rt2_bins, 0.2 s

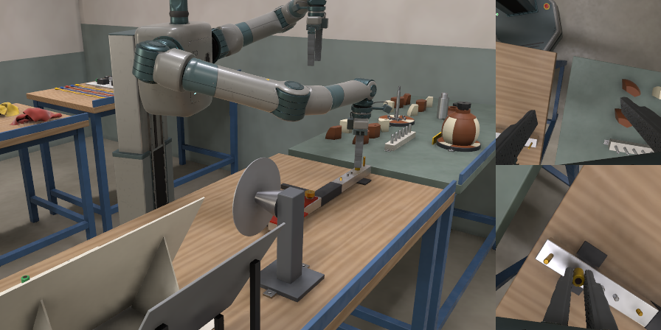R 668 94 62, 0 0 -100, 11 -99 0, 17. L 447 377 370, 0 0 -100, 0 100 0, 128. Base. Camera 830 -1604 648, -30 89 -33, 95 31 -1

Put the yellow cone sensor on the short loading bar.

0 128 127 126 128 128 128 255 128 128 128 128 128 128 0 128 128 128
